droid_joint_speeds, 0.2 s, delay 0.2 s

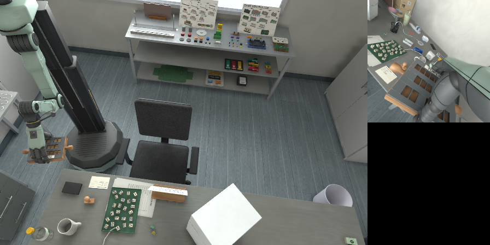R joints -4 9 134 -3 -106 3, 539 42 334, 0 0 -100, 100 0 0, 115, tips 20 -20 143, 27 132 145, 5 131 148, -16 131 143. Torso joints 747. Base. Camera 1193 658 1500, -53 12 -84, 14 99 5

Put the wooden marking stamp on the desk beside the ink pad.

[0.01, 0.01, -0.01, 0.01, 0.01, 0.00, 0.00, 0.000, 0.000, 0.000, 0.000, 0.000, 0.000, 0.000, 0.000, 0.000, 0.000, 0.000, 0.000, 0.000, 0.171, 0.006, 0.38]
